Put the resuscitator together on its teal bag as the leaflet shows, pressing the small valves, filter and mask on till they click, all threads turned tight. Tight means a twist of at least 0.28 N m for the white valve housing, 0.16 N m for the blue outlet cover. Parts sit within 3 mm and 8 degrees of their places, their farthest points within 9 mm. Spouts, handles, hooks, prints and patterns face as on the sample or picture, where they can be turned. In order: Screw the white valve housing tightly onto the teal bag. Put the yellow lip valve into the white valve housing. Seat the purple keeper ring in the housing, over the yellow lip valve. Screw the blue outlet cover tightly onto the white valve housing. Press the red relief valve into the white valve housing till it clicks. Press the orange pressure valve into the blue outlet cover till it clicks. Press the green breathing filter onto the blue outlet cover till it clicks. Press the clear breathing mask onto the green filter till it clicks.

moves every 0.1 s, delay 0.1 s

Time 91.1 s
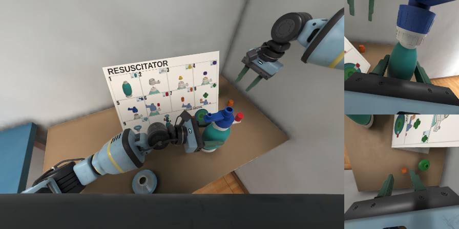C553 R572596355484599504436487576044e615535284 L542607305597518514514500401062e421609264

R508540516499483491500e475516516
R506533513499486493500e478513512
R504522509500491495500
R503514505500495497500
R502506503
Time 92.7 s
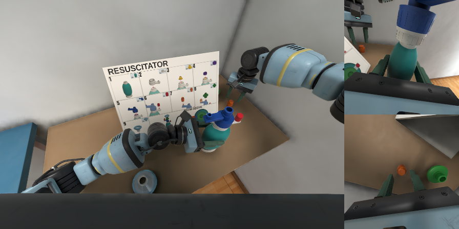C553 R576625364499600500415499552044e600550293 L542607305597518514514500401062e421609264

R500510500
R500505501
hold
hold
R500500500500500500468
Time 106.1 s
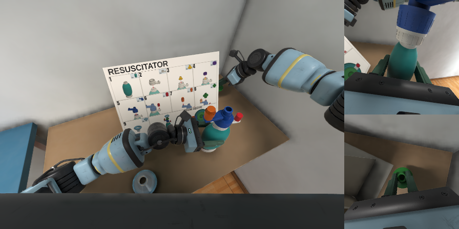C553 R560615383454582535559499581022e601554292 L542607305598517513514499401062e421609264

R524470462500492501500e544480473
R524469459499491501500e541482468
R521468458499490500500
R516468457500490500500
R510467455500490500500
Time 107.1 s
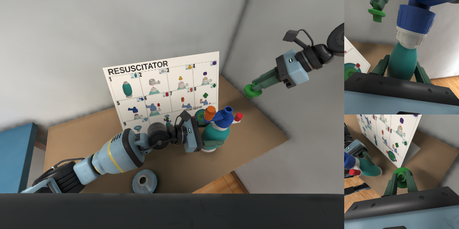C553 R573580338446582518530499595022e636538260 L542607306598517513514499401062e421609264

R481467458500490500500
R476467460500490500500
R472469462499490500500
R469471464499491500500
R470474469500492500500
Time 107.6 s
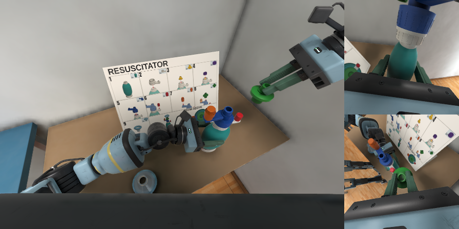C553 R561562316444582508513499599022e640533252 L542607305598517513514499401062e421609264

R475478474500493501500e496489504
R483485483499495501500e497490503
R489491490499497500500
R495496495
hold
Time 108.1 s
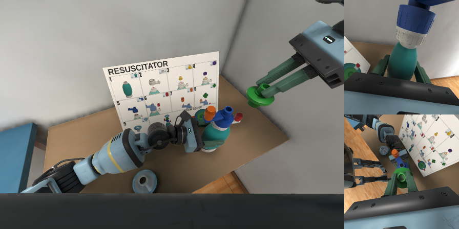C553 R551553305443582503503499600022e638528254 L542607306598517513514499401062e421609264

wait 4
R500500501
hold
hold
R500500501
hold
hold
R495502501
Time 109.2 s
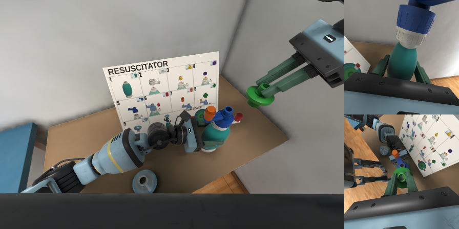C553 R551553305443582503503499600022e638528254 L542607306598517514514499401062e421609264

R488504501
R479507502
R473509502
R476511502
R483511502
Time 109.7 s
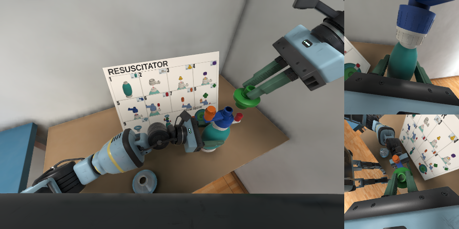C553 R541556306443582502503499600022e634527262 L542607306598517513514499401062e421609264

R492512501
R498513500
R501513500
R501512500
R500514500
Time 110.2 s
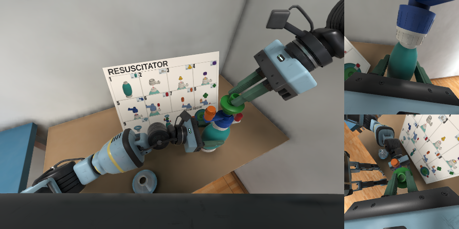C553 R538562306443582502503499600022e634529263 L542607306598517514514499401062e421609264

R500516500e501503499
R500518500500499500500e501502499
R500523500e500506501
R501523501
L500501501
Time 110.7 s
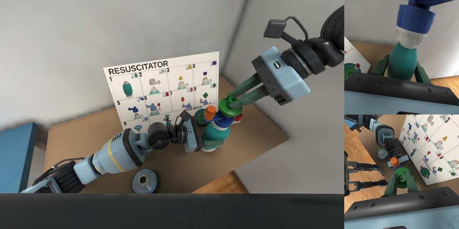C553 R538565306441581503502497600022e635530263 L543608306598517514514500401062e421609265

hold
hold
R501501503500500500500 L501501502
hold
L500501502500500500500
hold
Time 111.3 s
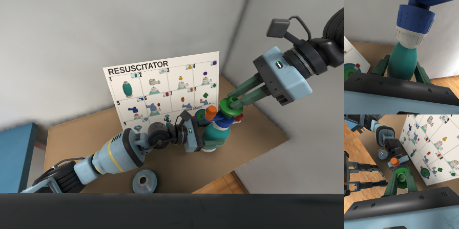C553 R538565306440580503502498600022e635530261 L542607305598517513514499401062e421609264

hold
R501499501
R501497501
hold
R500496500
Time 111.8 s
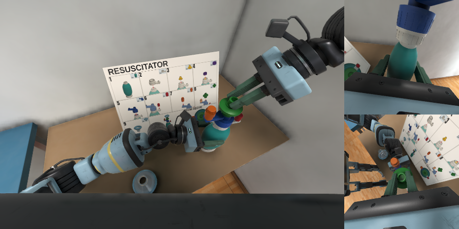C553 R538565306440580503502498600022e635530261 L542607306598517513514500401063e421609264

hold
hold
R500500500500500500515
R501501500 L500503500499500501540
R502496499 L500501500499500500540
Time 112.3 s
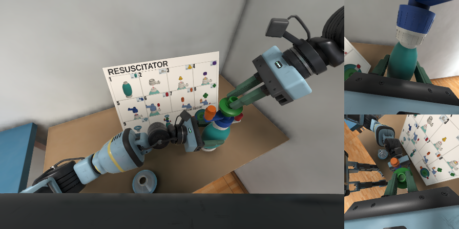C553 R538565306440580504502497600026e635530262 L542608306598517513514500401062e421609264

R504490500 L500501500500500500540
R505479499 L500500500500500500534
R507468496499500500500
R507459493e500484494 L495498499
R507455491 L487497498
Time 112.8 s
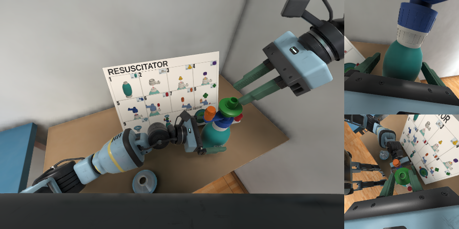C553 R540555305440580503502498600037e635528260 L542608306598517513514499401110e421609264

R507455489 L475496497
R507459488 L465495495
R509469486 L457494493500502501500
R511481483 L452494491500504502500
R513492479 L453497488500511504500
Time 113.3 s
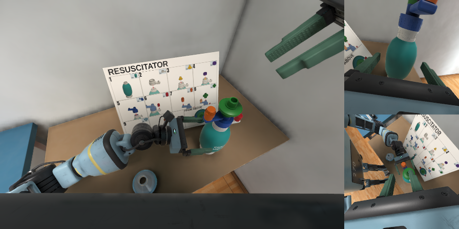C553 R545533299440580503502498600037e635521257 L527606303598518512513499401110e407606260

R514498477 L455500484500518507500
R512500482 L456501482501521508500
R508500489 L455502480501522508500
R503500494 L453503480502523508500
L452503481503524508500
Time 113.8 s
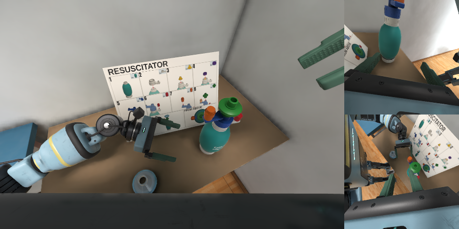C553 R551531289440580503502498600037e640523248 L500605293593531480479500402110e387594258

L453506482503524508500
L455509483503523508500
L458515484504523508500
L462521486505523507500
L471525489505520506500
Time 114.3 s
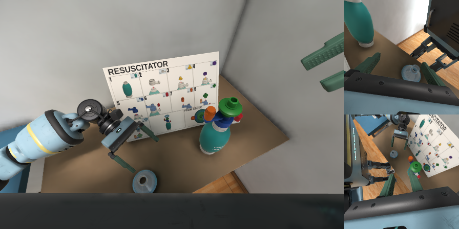C553 R551531289440580503502498600037e640523248 L478609284574544449444500417110e382587258

L480526492504516505500
L488520496503511503500
L493512498502507502500
L497505499
L499502500500501501500
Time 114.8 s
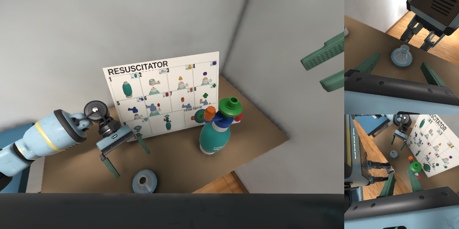C553 R551531289440580503502498600037e640523248 L467620280556552435424500435110e384588260

hold
L500500500
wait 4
R500500499
hold
hold
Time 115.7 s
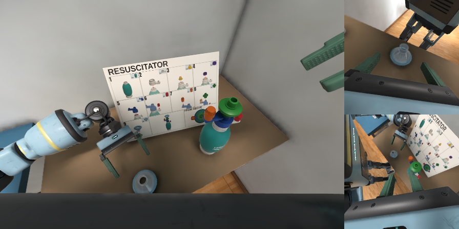C553 R551531289440580503502498600037e640523248 L467620280555553435424500436110e384588261

hold
L502503498
L504507496
L507513491
L509518488
L512521485
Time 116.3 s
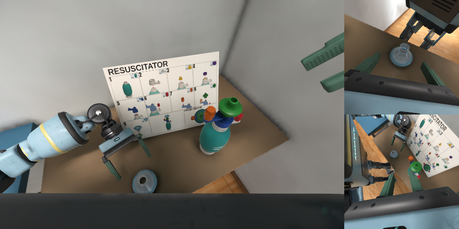C553 R551531289440580503502498600037e640523248 L469623278555553435424500436110e385589260

L513522483
L513520483
L511515486
L508510491
L505507494
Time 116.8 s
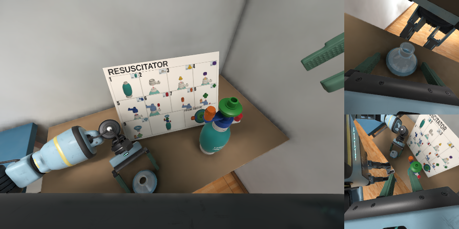C553 R551531289440580503502498600037e640523248 L475634270554553435424499436110e388595257

L503503497
L502502498500500500469
hold
R501500500
hold
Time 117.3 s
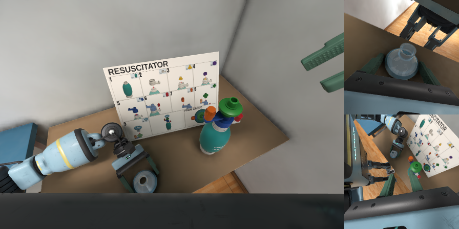C553 R551531289440580503502498600037e640523248 L476635269554553435423499436088e388596256

hold
hold
L501496499
L501488499500499500500
L501476503497496501500e493490504
L502467508493491503500
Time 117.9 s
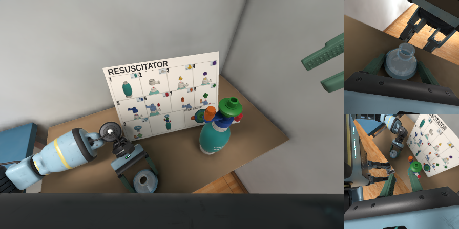C553 R551531289440580503502498600037e640523248 L477632268555553435424499435088e387595256

L503462515487483505500
L505459521482476507500
L505458524478473508500
L506457525476473507500
L506458525475473505500
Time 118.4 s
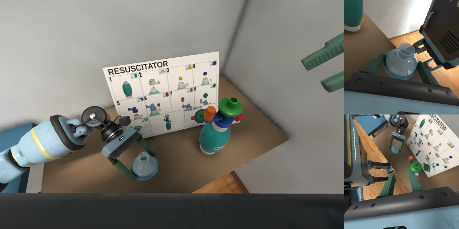C553 R551531289440580503502498600037e640523248 L479608280575540448461464415088e381587257

L506459525475474504500
L505459526475475503500
L505459527474475501500e489484499
L505459527473476499500
L505460527473477498500
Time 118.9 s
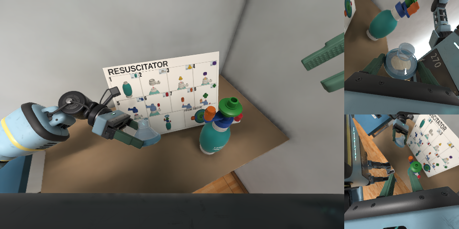C553 R551531289440580503502498600037e640523248 L482588293592526470498428431088e377581257

L506460527473478496500
L506461527473478494500
L506461527473479493500
L507463527473480491500
L509464527474481489500
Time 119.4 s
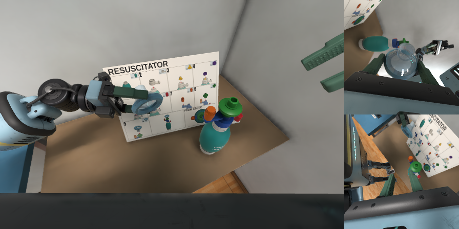C553 R551531289440580503502498600037e640523248 L486564309600506505507402482088e373573258

L511466527475482487500
L514468526475482485500
L517472525476483483500
L524478523477484482500
L531486520478485480500
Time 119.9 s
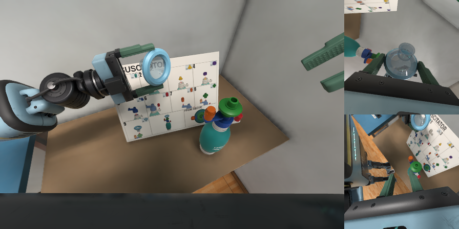C553 R551531289441580503502498600037e640523248 L494548323592487538476406526088e376563268

L536493512480486479500
L538497503481487478500
L539498493482488476500
L538498485485489474500
L536498477487489473500
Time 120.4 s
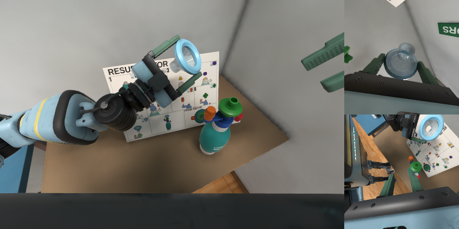C553 R551531289441580503502498600037e640523248 L513546325572471563437435542088e394571281

L534497472489490472500e579561492
L533497468491492471500e581555481
L532498467493493472500e579545472
L528498470496494476500e567531471
L522498475499496480500e551518476
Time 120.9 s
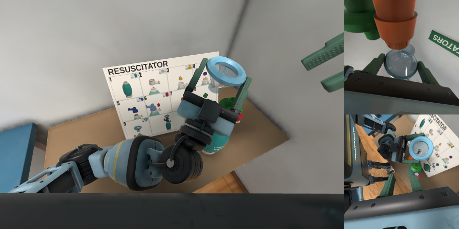C553 R551531289440580503502498600037e640523248 L533545308538452579408487536088e443604273

L515499483500498487500
L509499489500499493500
L504499495500500497500
L502500499501500499500
hold
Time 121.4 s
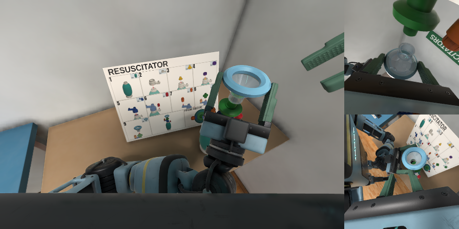C553 R551531289440580503502498600037e640523248 L538545303529447580406500534088e453607268

hold
L502502504
L503505508
L504509510
L504513509
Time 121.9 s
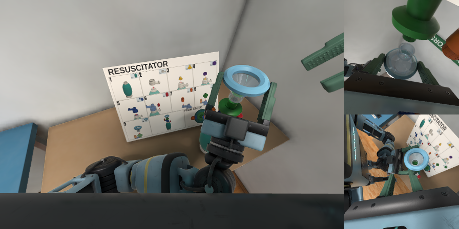C553 R551531289440580503502498600037e640523248 L538546305529447580406500534088e453607268

L502514505
L501512501
L500512500
L500514501
L500514501e496502499
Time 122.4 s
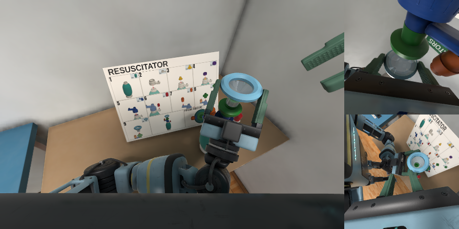C553 R551531289440580503502498600037e640523248 L539553307529447580406500534088e452608267

L500515500e496501499
L500520502e495503497
L501524502497500501500
L501525502
hold
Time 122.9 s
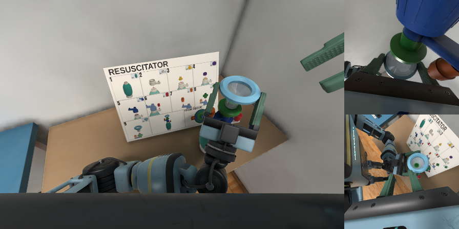C553 R551531289440580503502498600037e640524249 L540555307528442577406500535088e451608268

hold
hold
L500518502
L499512502
L499505501
L499500501
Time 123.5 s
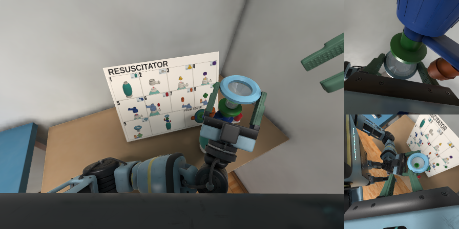C553 R551531289440580503502498600037e640524248 L539554307529444578406500535088e451608267

L499498500
hold
hold
hold
L500500500
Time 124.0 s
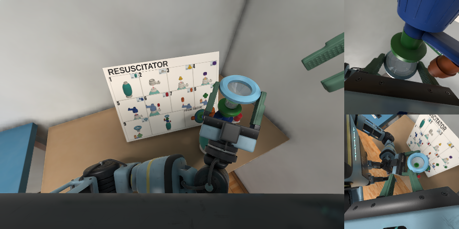C553 R551531289440580503502498600037e640523248 L539554307529447580406500534088e451608266

L500502500500500500522
L501503500
hold
hold
L499500499
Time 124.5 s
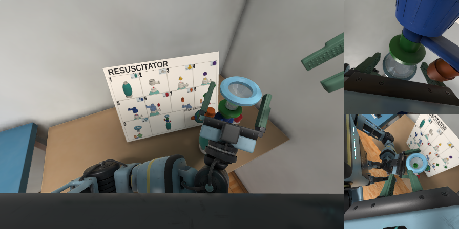C553 R551531289440580503502498600037e640523248 L539555307529447580406500534110e451609266

L498500495
L496502489e497502498
L492503478e494506494
L488502469e493509489
L487503467
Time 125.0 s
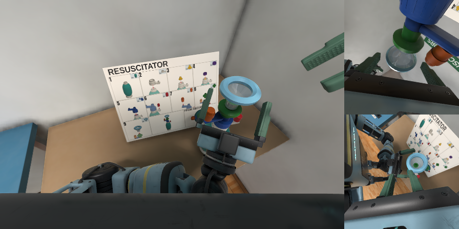C553 R551531289440580503502498600037e640523248 L537556299530447580406500535110e450610264

L489501471
L495497481
L501491493
L508485509
L514481522e515488515
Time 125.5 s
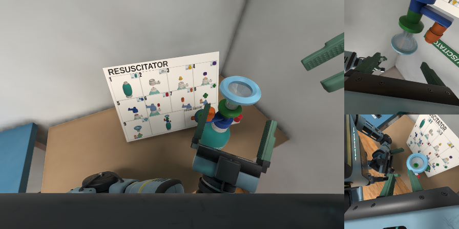C553 R551531289440580503502498600037e640523248 L534553289529448580406500535110e449614259

L515480529e515485518
L511482530e511486516
L500488524e500491512
L487494514e487497508
L473498501e476504502
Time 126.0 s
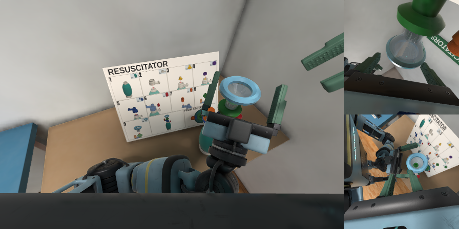C553 R551531289440580503502498600037e640523248 L537544304529447580406500534110e452607267

L465500489e470508496
L465501483e471508493
L470500483e475507493
L479501488e483505494
L488501493
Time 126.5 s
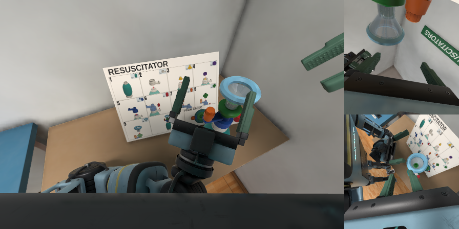C553 R551531289440580503502498600037e640523248 L521544297530448580406500535110e440610265

L494500497
hold
L500499500
hold
hold
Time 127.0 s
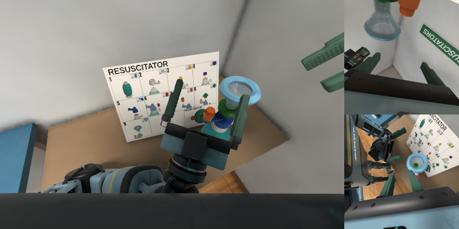C553 R551531289440580503502498600037e640523248 L519544295529447580406500535110e438611264

L500496500
L499492500
L498486499
L495482497
L490486494e499497505
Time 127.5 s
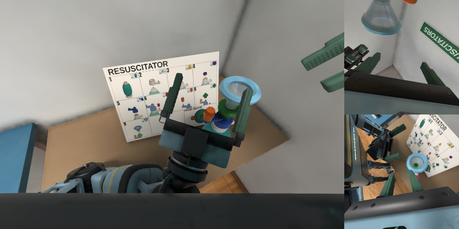C553 R551531289440580503502498600037e640523248 L519540295529447580406500534110e439611265

L485493492e491499502
L486498494
L491500496
L496501498
hold
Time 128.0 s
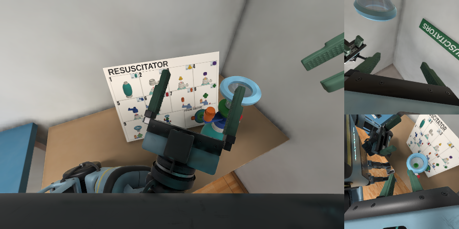C553 R551531289440580503502498600037e640523248 L513537292529447580406500535110e437610265

L500500500
hold
hold
hold
hold
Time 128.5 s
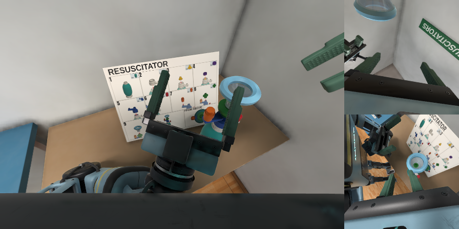C553 R551531289440580503502498600037e640523248 L513537292529447580406500535110e436610265

hold
hold
hold
hold
hold
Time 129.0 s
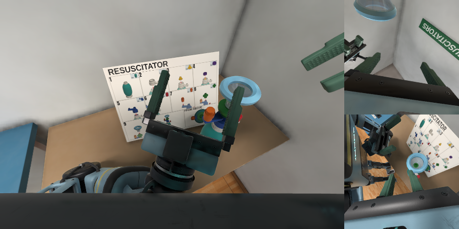C553 R551531289440580503502498600037e640523248 L513537292529447580406500535110e436610265

done
